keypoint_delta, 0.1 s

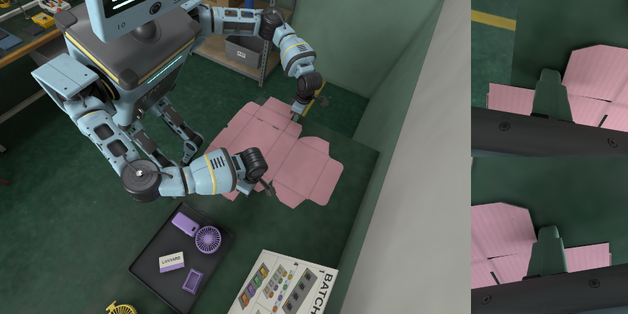R 67 803 332, 0 100 0, -54 0 -84, 0. L 292 802 680, 0 100 0, -54 0 -84, 0. Base. Camera 1596, 2 86 51, 100 -2 0

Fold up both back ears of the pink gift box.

R503499506504499504499500496 L496499494498501496503501504 B500500500
